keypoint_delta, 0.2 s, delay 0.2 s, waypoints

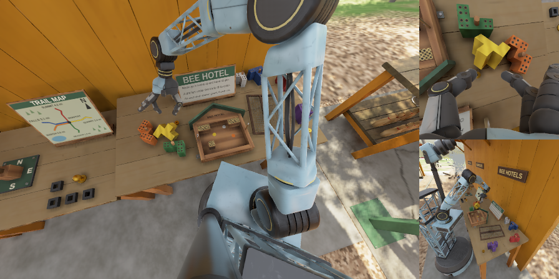R -223 604 441, -16 90 -40, -98 -18 0, 52, tips 0 -39 176, 30 122 159, 0 37 178, -30 122 159. Base. Camera 759, 0 91 41, 100 0 0

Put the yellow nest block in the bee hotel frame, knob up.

R537523488452485469468481508t500500500i500503497r500503497 B500500500
